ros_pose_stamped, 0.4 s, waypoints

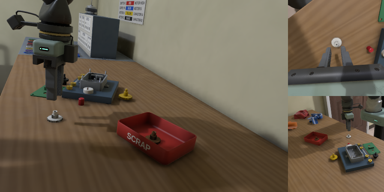R 479 138 70, 0 0 -100, 41 91 0, 24. Camera 449 -385 256, 42 85 -32, 91 -40 14
pose: {position: {x: 0.4790, y: 0.1381, z: 0.0701}, orientation: {x: 0.208, y: 0.978, z: 0.000, w: 0.001}}
gripper: {position: 0.0242}

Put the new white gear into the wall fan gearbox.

pose: {position: {x: 0.4808, y: 0.1402, z: 0.0264}, orientation: {x: 0.208, y: 0.978, z: 0.000, w: 0.001}}
gripper: {position: 0.0248}
